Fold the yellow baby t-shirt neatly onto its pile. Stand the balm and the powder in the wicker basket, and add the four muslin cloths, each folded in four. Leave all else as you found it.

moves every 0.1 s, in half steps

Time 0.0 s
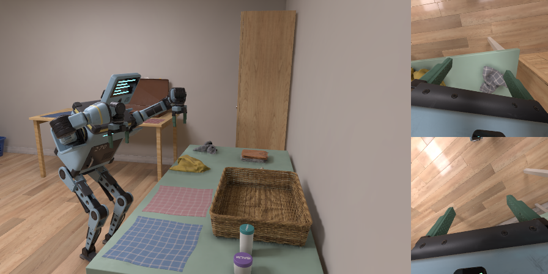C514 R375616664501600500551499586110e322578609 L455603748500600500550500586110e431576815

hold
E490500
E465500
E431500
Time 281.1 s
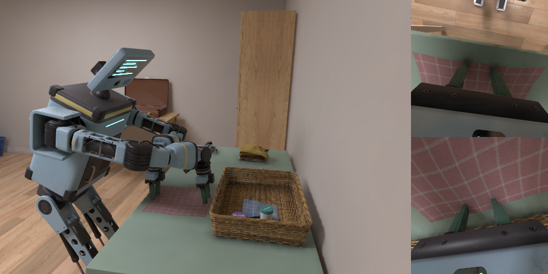C514 R502649557514599497524500597048e437581508 L443650566500600500524500597048e460594640

R500508500 L500506500
R500508500 L500506500
R500510500 L500508500
hold
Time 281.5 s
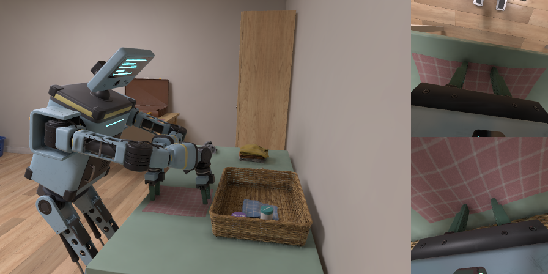C514 R502649557514599497524500597048e437581508 L443650566500600500524500597048e460594640

R500508500500500500492 L500506500500500500494
hold
R500508498498500502490
hold
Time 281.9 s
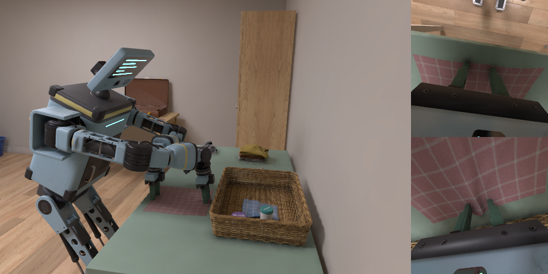C514 R502649557514599497524499597033e437581508 L443650566501600501524499597042e460594640

R500508498498500500509
hold
R500508500500500500500
hold
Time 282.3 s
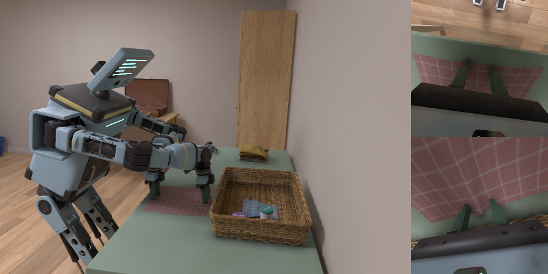C514 R502649557514599497524500597042e437581508 L443650566501600501524499597042e460594640

R500508500500500500492 L500508500498500502490
L500506500498500502490
hold
L500506498500500500504
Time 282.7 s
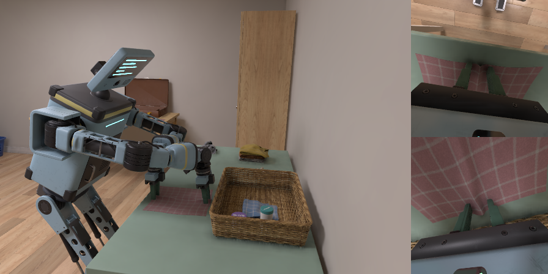C514 R502649557514599497524499597034e437581508 L443650566500600500524500597033e460595640

R500508498498500500495 L500508498500500500497
hold
L500506500
hold
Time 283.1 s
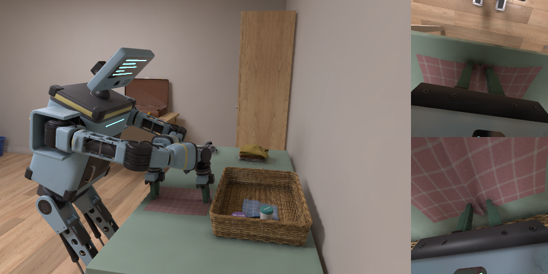C514 R502649557514599497524500597029e437581508 L443650566500600501524499597030e460595640

R500510498500500502493 L500506500498500500492
hold
R500508498
hold
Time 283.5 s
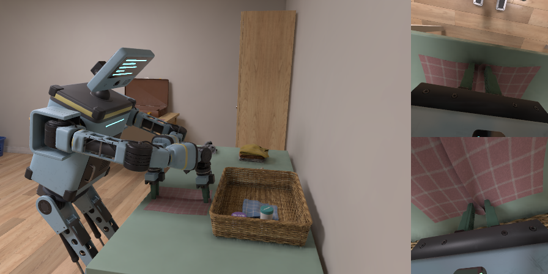C514 R502649557513599497524499597022e437581508 L443650566500600500524500597022e460595640

R500508498498500500494 L500508500500500500494
hold
R500510498500500500494 L500506500500500500494
hold
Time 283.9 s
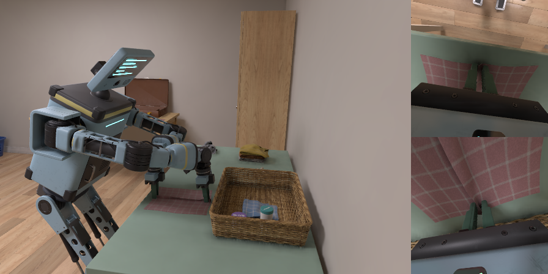C514 R502649558514599497524499597011e437581509 L443650566501600501524499597011e460595640

R499508496498500500496 L500506498498500502496
hold
L500508500500500500495
R500510498
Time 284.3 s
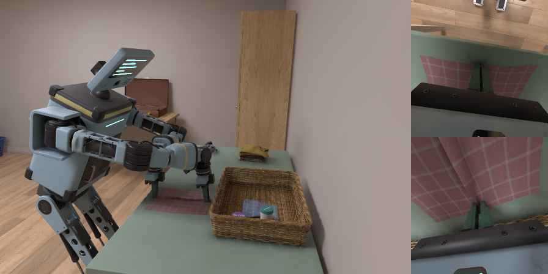C514 R502649557514599497524500597006e437581508 L443650566500600500524500597002e460595640

L500506500
hold
hold
R500508498
L500508500
hold
L500506500
R500510498
hold
hold
L500508500
hold
R500508498
L500506500
R500510498
hold
hold
L500508500
R500508498
hold
R500510498 L500506500
hold
hold
hold
R500508498 L500508500
hold
hold
R500510498 L500506500
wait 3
L500508500
R500508498
hold
R500510498
L500506500
hold
hold
R500508498
L500508500
hold
R500510498
L500506500
hold
hold
L500508500
R500508498
hold
L500506500
R500510498
hold
hold
L500508500
R500508498
hold
hold
L500506500
hold
R500506498 L500504500
hold
R500504500
L500502500
hold
hold
R500502500 L500500500
R500500500
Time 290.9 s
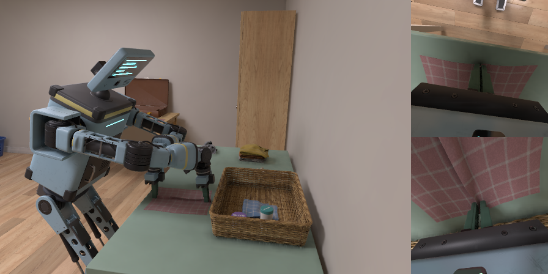C514 R502649557514599496524500597006e437581509 L443650566500600500524500597002e460595640

L500498500
R500498500
L500498500
R498498500500500500495 L500498500
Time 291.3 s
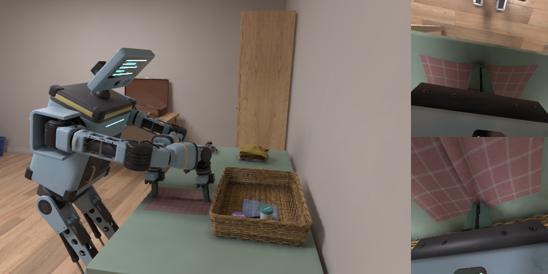C514 R502649557514599496524500597005e437581508 L443650566500600500524500597002e460595640

hold
hold
hold
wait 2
R502492498503500504500 L500492500
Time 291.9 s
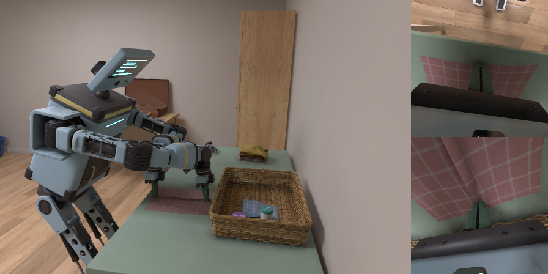C514 R502649557513599497524500597002e437581508 L443649566500600500524500597002e460595640

R502482500503500505500 L500482500
R502472500504500507500 L500472500
R500468502501500506500 L500468502
R500458502501500504500 L501458504
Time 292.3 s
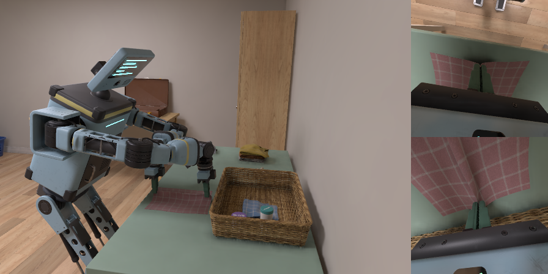C514 R502642557509600498524499597002e438578509 L443643566500600500524500597002e461592640

R501448504 L501448506
R501436506 L502438510
R502434510 L503434516500502502500
R504436511 L504436520e511462514
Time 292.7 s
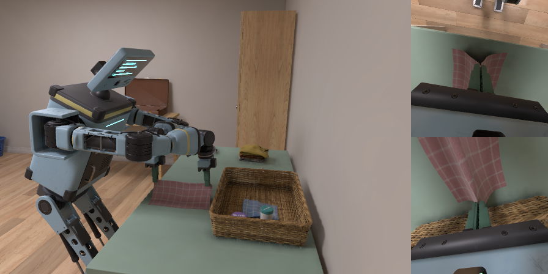C514 R502629559509600499524499597002e439572509 L444629568500600500525500597002e463586641

R503442514 L504442522e511460514
R504450518 L505450524e510456518
R504456522 L506458527e509452527
R506462527 L506462531e508458531
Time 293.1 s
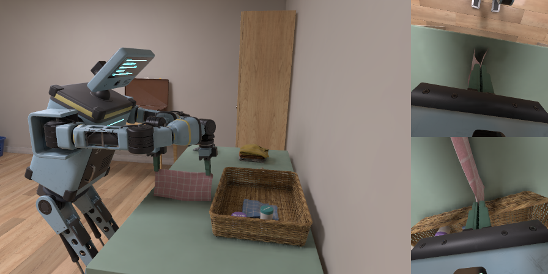C514 R503618563508600499524499597002e440566512 L445619574500600500525500597002e465577646

R506468531 L508468537
R509474533 L508474539
R509480535 L508484537
R507492535 L507492535
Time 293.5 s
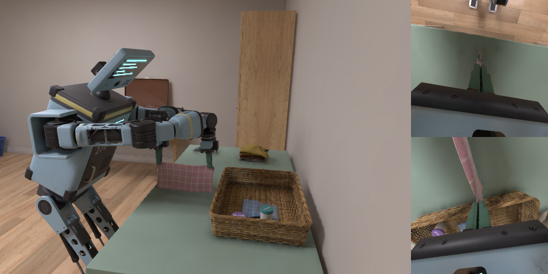C514 R505613570508600499524499597002e441563520 L446614582500600500525500597002e466573654

R507500533 L507498535
R507502533 L507502535
R507504533 L507504535
R507506535 L507506533
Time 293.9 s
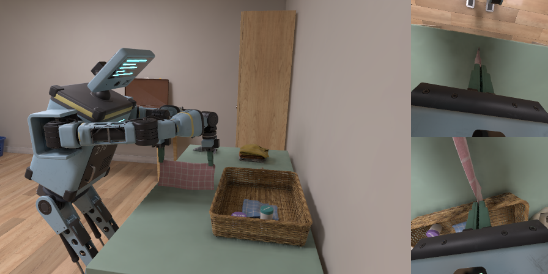C514 R506614577508600499524499597002e441563528 L448614589500600500525500597002e465574662

R507508533 L506508531
R504506522 L504506520
hold
hold
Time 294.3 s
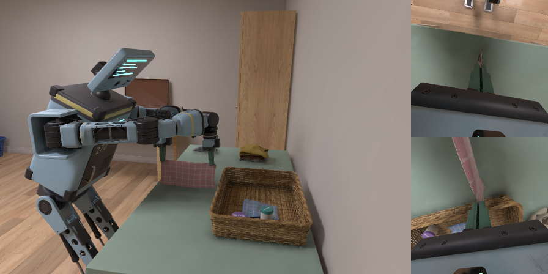C514 R507615581508600499524499597002e441563535 L448615593499600500525500597002e464574667

hold
hold
hold
hold
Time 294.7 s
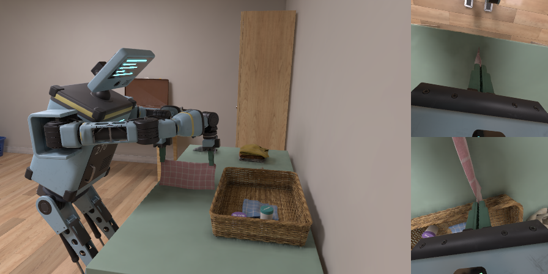C514 R507615581508600499524499597002e441563534 L448615593499600500525500597002e464574666

hold
hold
hold
hold
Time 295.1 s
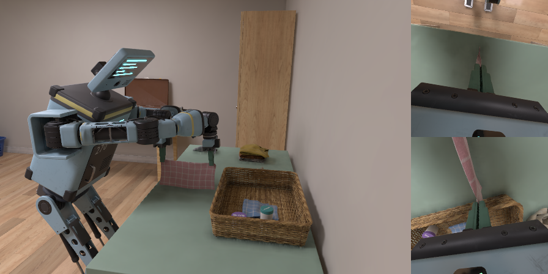C514 R507615581508600499524499597002e441563534 L448615593499600500525500597002e464574666

hold
hold
hold
hold
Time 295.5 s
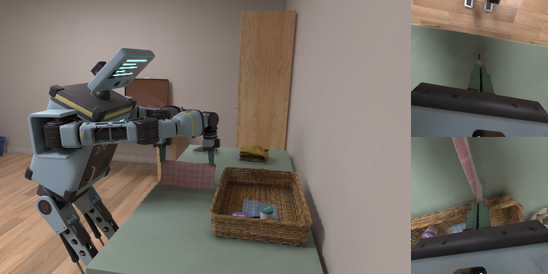C514 R507615581508600499524499597002e441563534 L448615593499600500525500597002e464574666

hold
hold
hold
hold
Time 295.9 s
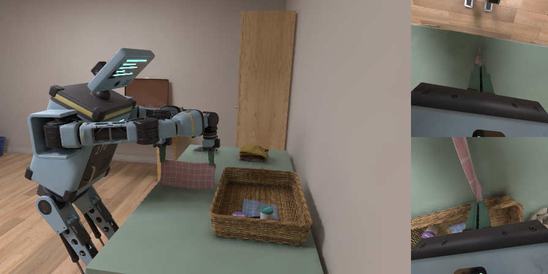C514 R507615581508600499524499597002e441563534 L448615593499600500525500597002e464574666

hold
hold
hold
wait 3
R488510492 L486510493500498500500
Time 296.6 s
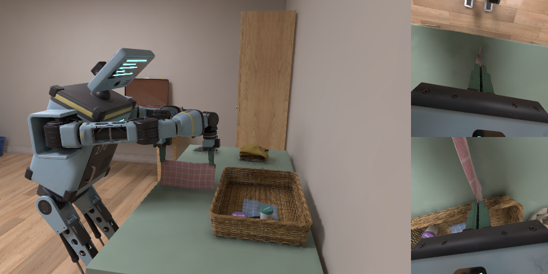C514 R507615581508600499524499597002e441563534 L448615593499600500525500597002e464574666

R474522485 L474522485502498498500
R477532476506500499500 L479530476504500497500
R488534472512500498500 L488534470508500498500
R494534471514500497500 L494532471
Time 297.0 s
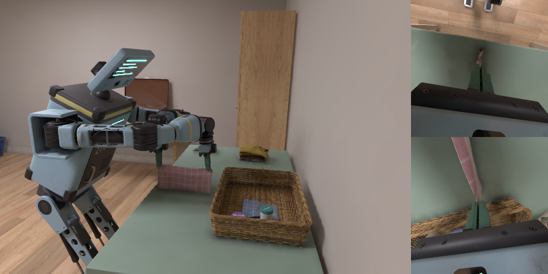C514 R503620577510600503524495597002e441567522 L444621588501600503524497597002e465577659

R494528473514500497500 L494528473506500499500
R493524475514500497500 L494524473
R493522475514498497500 L494522473504500499500
R494522473514498499500 L495520475504500499500
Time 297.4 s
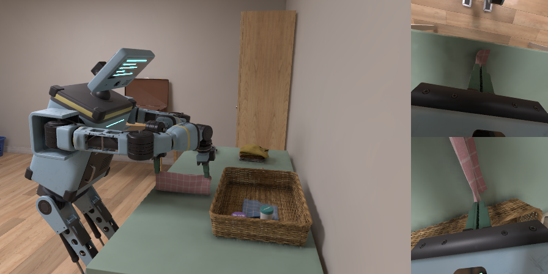C514 R502626571512599512523485596002e439572510 L443627582501600506524493597002e465580651

R495520475514500499500 L495522475504500499500
R495522475514500497500 L495522475504500499500
R494522473514500497500 L494522473506500499500
R494524473516500497500 L494522473505500497500
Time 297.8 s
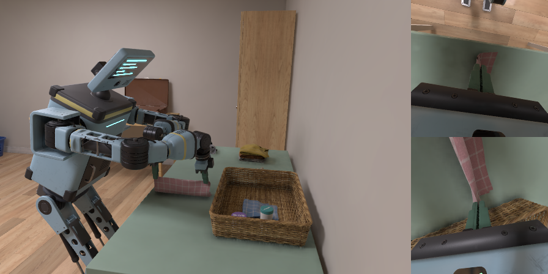C514 R501631565513597522523475594002e436577500 L442631577502599510523490597002e464582644

R495524475518498496500 L494524473505500497500e494502462
R494526473518498496500 L494526473506500499500
R494526473518500496500 L494526473506500499500
R492528473518500496500 L494526473506500499500
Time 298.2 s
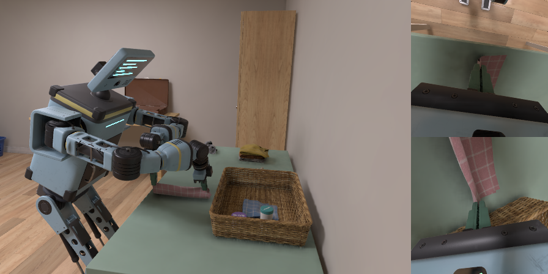C514 R500636559516593534521463590002e431583491 L441637571503599515523485596002e463583635

R492528473518498496500 L494526473506500499500
R494526471518498496500 L494526471508500498500
R494524471518500496500 L494524469508502498500
R494522469518500496500 L493520467506502499500
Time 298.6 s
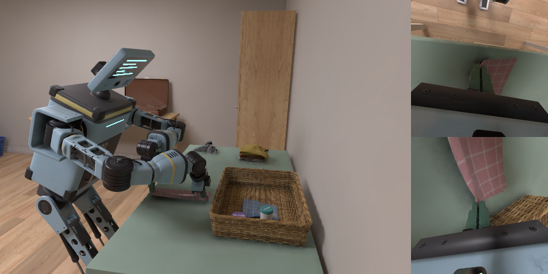C514 R498642553518587546520451585002e424589484 L440642564504598520524479595002e460586626

R493522467518500496500 L493520467506500499500
R493520465520500496500 L493520467506500499500
R493518467518498496500 L493518467505500497500
R496510478510498498500 L496512478504500497500
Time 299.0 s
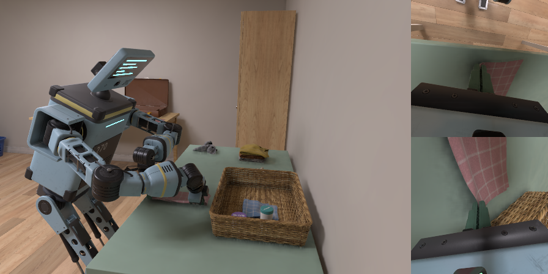C514 R497646545520579557518439578002e418595478 L438646557505597525523475594002e455587617

R498502492504500499500 L498504492
R500500502
hold
hold
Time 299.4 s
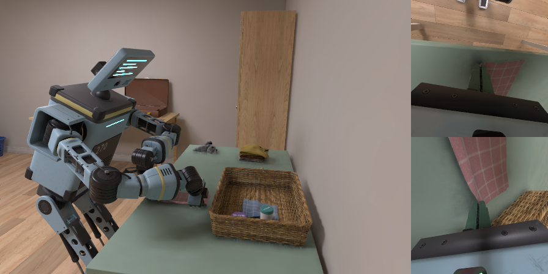C514 R497646545520578559517438577002e417596477 L438647556505597525523474594002e455587616

hold
R500500500500500500510 L500500500500500502510
R498498502500500500511 L500498500500500502511
hold
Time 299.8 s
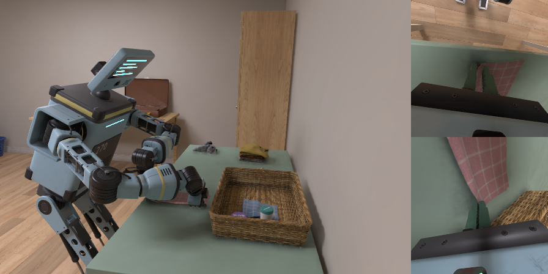C514 R497646545520578559517438577002e417596477 L438647556505597525523474594013e455587616

R500498500500500500518 L498498500500500500507
L498498500
R500498500 L500496498
R497498496 L499498494
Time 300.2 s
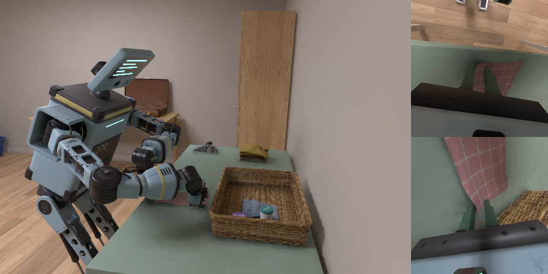C514 R497646545520578559517438577020e417596477 L438646556505597525523474594020e455587616

R498498490 L497498486
R496498480 L495498476
R495498475 L494498473
R495498475 L495498475
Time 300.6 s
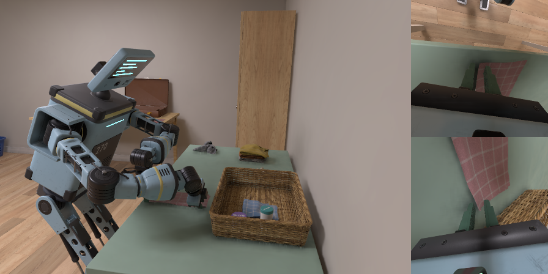C514 R496645541520578559518438577020e415595475 L437646552504597526523474594020e453587612

R493494475498500502505 L496494480500502500505
R491478473493504506500 L500478490496504501500e504482497
R488456472487508509510 L502460498491508504506
R483444475484510509500 L502448502489512504500
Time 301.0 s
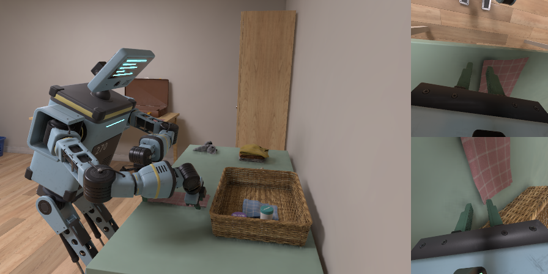C514 R494641535519582554522442579030e414591472 L437641549504597522527477594030e453584611

R481442477484512509503 L505446503489514504503
R482458483488516513500 L507456507491518506500
R484472489495522515503 L513470516493524506503
R484482493497524515500 L517480525495528503500
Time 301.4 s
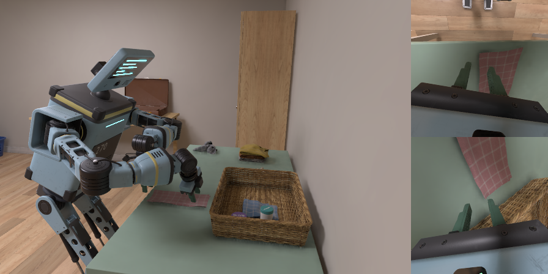C514 R490631532517588545536452580036e413584468 L439632551503599515540485590036e457580616

R484482493497526515503 L521482533493528504503
R484484493497526515500 L525482542493528504500
R485486495497526517503e497482495 L528484547495528503503
R485488495497526517500e499480496 L531486551495528505500
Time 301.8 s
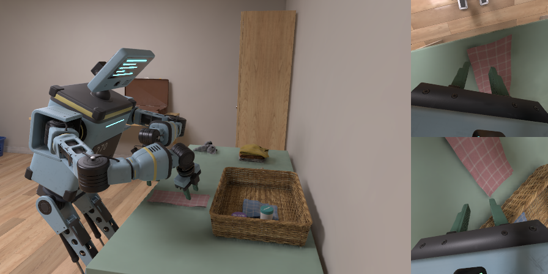C514 R487628530516590540556459572042e412581467 L444628559503600509559491580042e461579628

R483490495497524515503 L533488551493528506503
R483492497497524515500 L533490551493530504500
R483492497497526515503 L530492549495530503503
R482496500497526515500 L530494545495528503500
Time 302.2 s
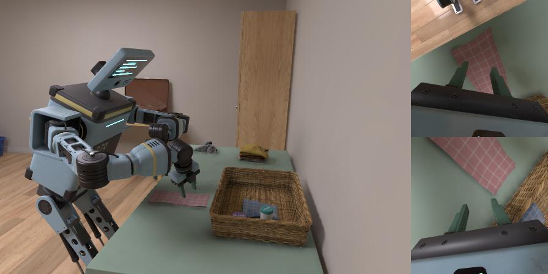C514 R483626529512593535573467560048e412578466 L450626570501600503575497566048e465578643

R482498500497526515500 L528496539493528504500e504496558
R482498502499526515500 L529498533492528502500e502494553
R482498504498528513500 L529500531494530499500
R481502506498528511500 L526502527496530499500
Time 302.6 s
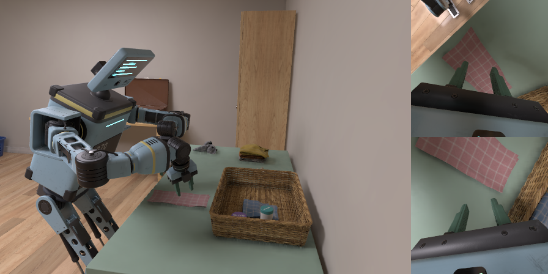C514 R479625530509594532587477544048e412577466 L456625578500600498588501548048e465578655

R481500508500530510500 L528500525494530499500
R482502510500530510500 L529502525494530499500
R482504512498528511500 L529502525493530497500
R480504512498528511500 L529502523493530497500
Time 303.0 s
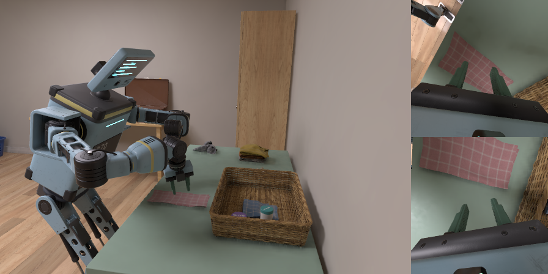C514 R475626532509595529596484524048e411577465 L462626583500600493596502527048e464578663

R478504515500528510500 L529504523494530499500
R478504515500528510500 L529506523494530499500
R479506517500528510500 L528506519493530497500
R479508518498530511500 L528506517493530497500
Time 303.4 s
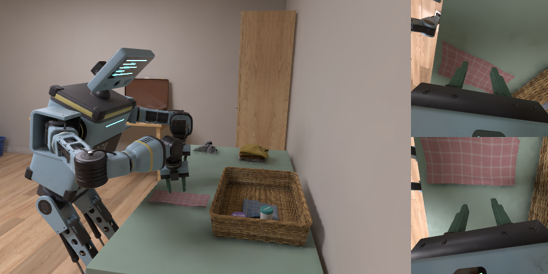C514 R471627535507596527600491503048e411577465 L469627588499599488600502504048e463579670

R478508521498530513500e507496505 L530508516494530499500
R478510523500528510500 L532512516492530500500
R480510520500526510500 L529512512493528497500
R488506513499516506500 L518508507496518499500
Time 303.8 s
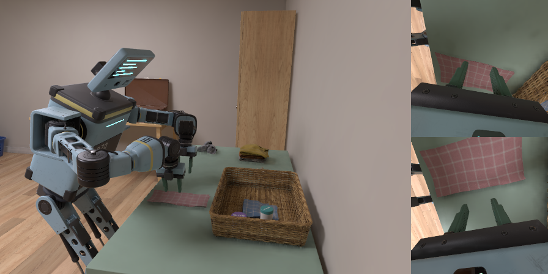C514 R466629540505597526598500482048e413577466 L475629591497599484598500482048e461580675

R497502505500506502500
hold
hold
R503516514 L493514477e504502481
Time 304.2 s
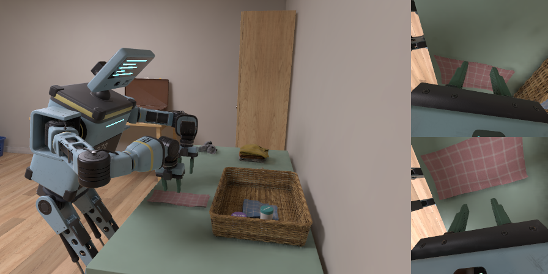C514 R465629540505597526598501479048e413577467 L476629591496598483598501479048e461581675

R508530529 L487530454500500498500e508508460
R509536535 L485538448
R508534529 L489536455
R505532525 L493532465
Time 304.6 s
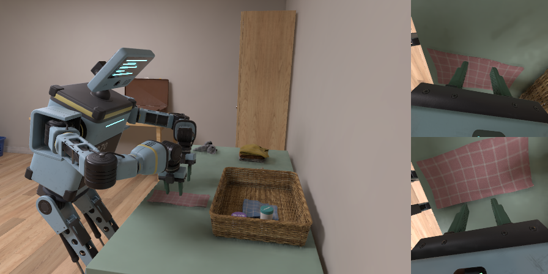C514 R467636546504597526598501479048e417581471 L473636582497599483598500479048e463584667

R504530522 L492530473
R503530516 L494530481
R502528512 L497530486
R502526510 L498530492
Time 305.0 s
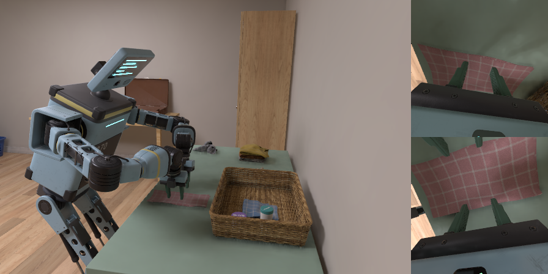C514 R468642550505597526598501480048e418584474 L472643577497599483598500479048e462587662

R502522508 L499526494
R501520506 L499520496
R501516504 L500516498
R500512502 L500512500
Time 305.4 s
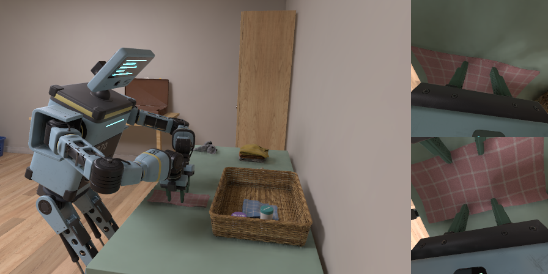C514 R468647552505597526598501479048e419587476 L472648576497599483598500479048e462590661

R500508500 L500510500
R500506500
hold
hold
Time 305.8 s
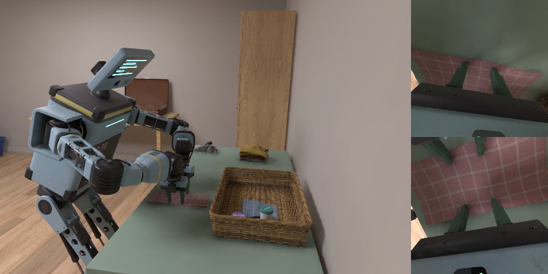C514 R468648552505597526598501479048e419587476 L472649576497599483598500479048e462591661

hold
R500502500 L500502500
R500504502 L500504498
R500506502 L500506498
R500506502 L500506498
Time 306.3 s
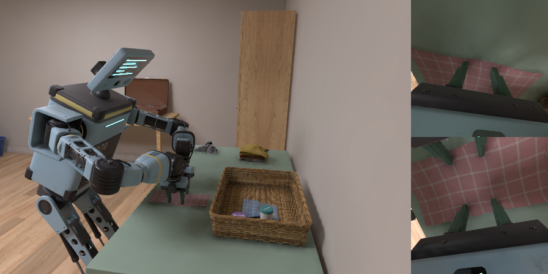C514 R468649552505597526598501479048e419588476 L472649576497599483598500479048e462591661

R500508502 L500508500
R500510502
hold
R500508500
R500508500500500502491 L500508500500500500492
